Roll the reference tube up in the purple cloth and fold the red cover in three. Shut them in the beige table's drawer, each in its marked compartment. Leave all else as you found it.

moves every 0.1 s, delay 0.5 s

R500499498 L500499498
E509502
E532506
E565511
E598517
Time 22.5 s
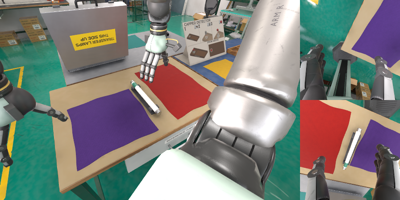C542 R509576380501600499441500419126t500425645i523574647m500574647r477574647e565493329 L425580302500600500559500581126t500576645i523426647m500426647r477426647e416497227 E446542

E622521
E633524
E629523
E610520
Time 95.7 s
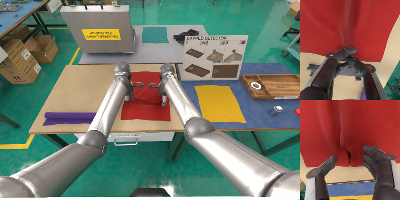C552 R523676385500600500501500600064t500459645i523540646m500540647r477540646e543606297 L469664382500600507499507400000t500497641i523506643m500481647r477493644e453616289 E500552

Rt500504500i500496500m500496500r500496500
R500501498500501500500t500505500i500495500m500495500r500495500
Ri500495500m500495500r500495500
Rt500505500i500495500m500495500r500495500
Rt500505500i500495500m500495500r500495500
Ri500495500m500495500r500495500
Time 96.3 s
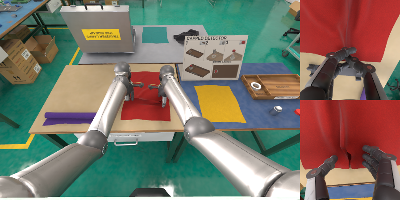C552 R523677385500600500501500600064t500459645i523540646m500540647r477540646e543606298 L469664382500600507499507400000t500497641i523506643m500481647r477493644e453616289 E500552

Rt500501500i500495500m500495500r500495500
Ri500495500m500495500r500495500
Ri500495500m500495500r500495500
Ri500495500m500495500r500495500
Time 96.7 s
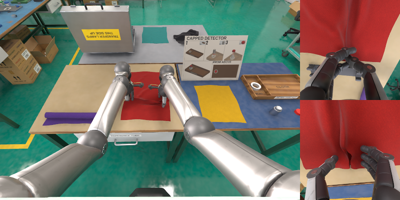C552 R523677385500600500501500600058t500460645i523534646m500536647r477536646e542606298 L469664382500600507499507400000t500497641i523506643m500481647r477493644e453616290 E500552

Ri500495500m500495500r500495500
Rt500501500i500495500m500495500r500495500
Ri500495500m500494500r500495500
R501501498i500495500r500495500
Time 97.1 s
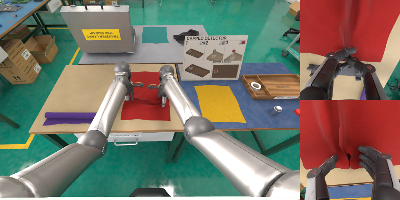C552 R523677385500600500501500600055t500460645i523528647m500532647r477531646e542606298 L469664382500600507499507400000t500497641i523506643m500481647r477493644e453616290 E500552

Ri500495500m500494500r500495500
Ri500495500m500494499r500494500
Ri500495500m500493499
Ri500495500r500494499
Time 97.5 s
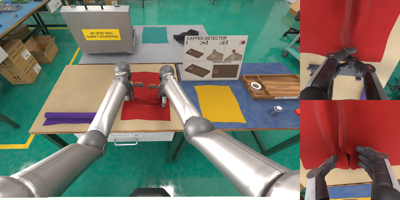C552 R523677385500600500501500600052t500460645i523523646m500529647r477528647e542606298 L469664382500600507499507400000t500497641i523506643m500481647r477493644e453616289 E500552

Ri500495500m500495500r500498499
Ri500495500m500495500
Ri500495500
Ri500495500m500495500r500499500
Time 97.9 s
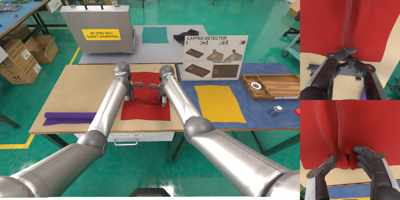C552 R523677385500600501501499600047t500460645i523517647m500524647r477525647e543606298 L469664382500600507499507400000t500497641i523506643m500481647r477493644e453616289 E500552

Ri500495500m500495500
Ri500495500m500495500r500499500
Ri500494500m500495500
Ri500496499m500495500
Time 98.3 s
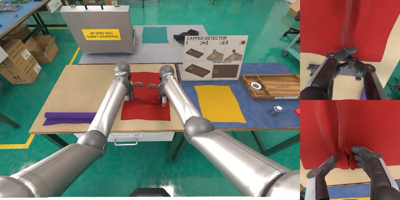C552 R523677385500600500501500600040t500460645i523511647m500518647r477525647e543606298 L469664382500600507499507400000t500497641i523506643m500481647r477493644e453616289 E500552

Ri500499499m500495500
Rm500495500
Rm500494500
Rm500497500
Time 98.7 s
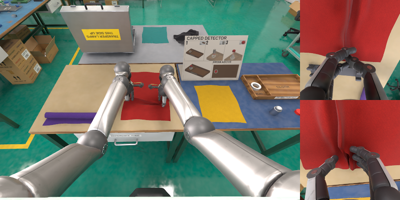C552 R523677385500600501502499600035t500460645i523508647m500513647r477525647e543606298 L469664382500600507499507400000t500497641i523506643m500481647r477493644e453616289 E500552

Rt500505499i500497499m500497498r500497499
Rt500510499i500495498m500494497r500495499
Rt500515497i500493497m500492496r500493498
Ri500493498m500491497r500493499
Rt500510498i500494499m500492498r500494499
Rt500507499i500495499m500494499r500494499
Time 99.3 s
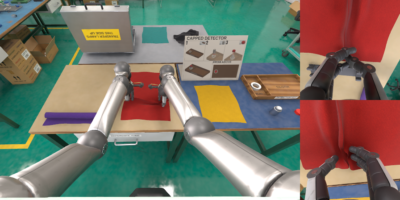C552 R523677385500600501502499600031t500461645i523507647m500509648r477524647e543606298 L469664382500600507499507400000t500497641i523506643m500481647r477493644e453616289 E500552

Rt500506499i500495499m500494499r500494499
Rt500506499i500495499m500493499r500495499
Rm500493499r500495500
Rt500505500r500496500
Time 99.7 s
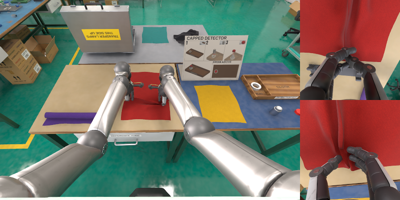C552 R523678385500600500502500600015t500472643i523501644m500504645r477519645e543606298 L469664382500600507499507400000t500497641i523506643m500481647r477493644e453616289 E500552

Rt500505499r500496500
Rt500506499
Rr500497500
hold
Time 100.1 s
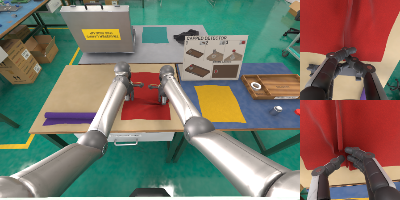C552 R523678385500600500502500600004t500478642i523496644m500499645r477513644e543606298 L469664382500600507499507400000t500497641i523506643m500481647r477493644e453616289 E500552

R500498498
R500494498t500506499
R501489498501500500500r500499500
R501483498503500500500t500506498
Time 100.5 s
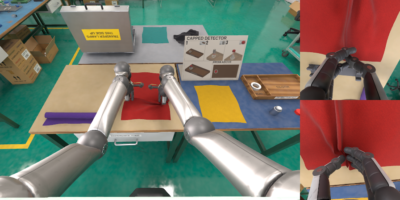C552 R523677385500600500502500600001t500480643i523495644m500498646r477508644e543606298 L469664382500600507499507400000t500497641i523506643m500481647r477493644e453616289 E500552

R501479497504500500500r500498500 L500497497
R501474496505500500500t500506498 L500495495501500500500
R502472493506500500500 L500489491504500500500
R501471488507499500500 L500482485506500500500
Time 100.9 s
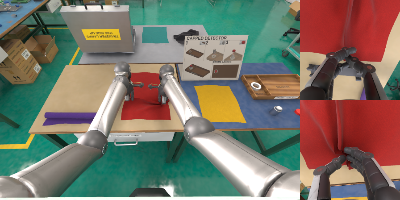C552 R523676385500600500502500600000t500481643i523494644m500498646r477506645e543606297 L469664382500600507499507400000t500497641i523506643m500481647r477493644e453616289 E500552

R501469483508500499500 L500475479507500500500
R501468480509500499500 L500471476508500500500
R500475484507500500500 L501478481507500500500
R500488492 L501489491
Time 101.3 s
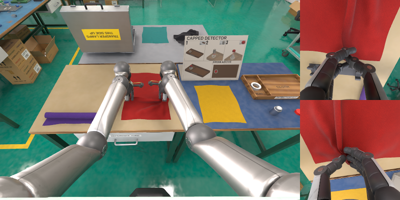C552 R523666384500600507501493600000t500482643i523494644m500498646r477505645e544611293 L469663381500600508499508400000t500497641i523506643m500481647r477493644e453616288 E500552

hold
L500501501
hold
hold
